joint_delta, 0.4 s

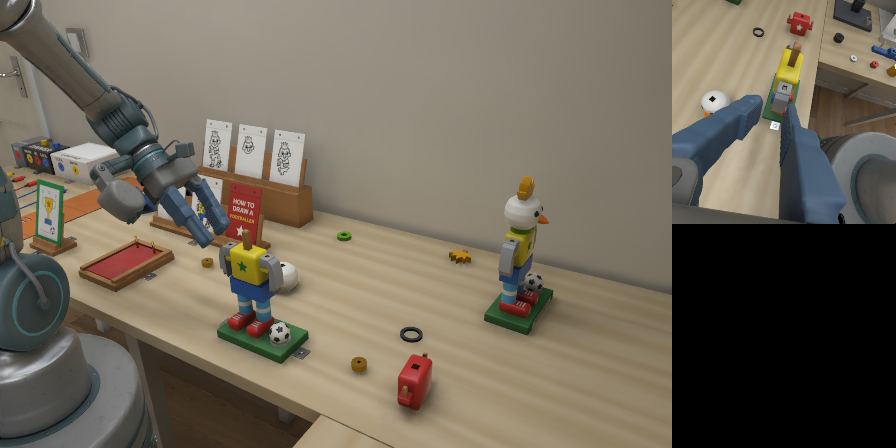R joints -56 -2 139 -46 66 -44, 310 127 928, 43 -53 -73, -79 -62 -2, 28. Torso joints 28. Camera 258 -709 1329, 29 86 -43, 94 -33 -3

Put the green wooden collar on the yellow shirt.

R599512405611381315514
